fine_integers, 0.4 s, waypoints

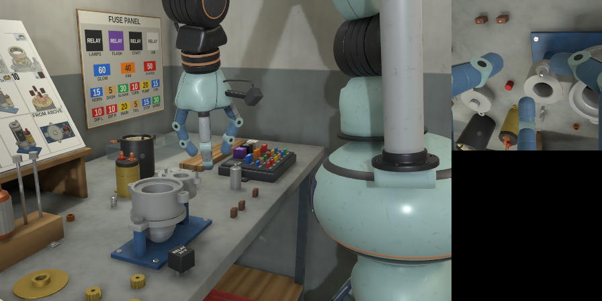R 213 228 147, 5 -24 -97, 57 80 -17, 48, tips 0 -32 147, 28 16 147, -28 16 146. Base. Camera -97 827 329, 41 -88 -26, -91 -42 0
21346,22829,14731,8982,28694,-3238,4837,0,-3238,14691,2782,1607,14655,-2775,1602,14642,0,0,0

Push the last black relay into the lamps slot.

18290,34927,14697,7706,28773,-4359,4831,0,-3247,14689,2740,1645,14646,-2780,1615,14636,-16,-1,0
